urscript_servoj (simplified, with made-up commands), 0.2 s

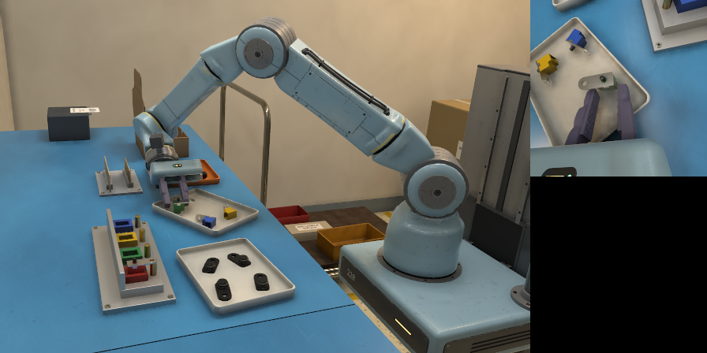R joints 30 51 -13 85 10 113 -9, 527 -208 22, 0 82 -57, 100 0 0, 26. Torso joints 489. Camera 701 733 419, -35 -87 -34, -93 35 5
servoj([0.5281, 0.8846, -0.2265, 1.4752, 0.1679, 1.9797, -0.1484])
rq_move(163)
set_torso([0.489])

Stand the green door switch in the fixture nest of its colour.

servoj([0.5419, 0.8653, -0.2164, 1.4464, 0.1184, 1.9846, -0.1804])
rq_move(177)
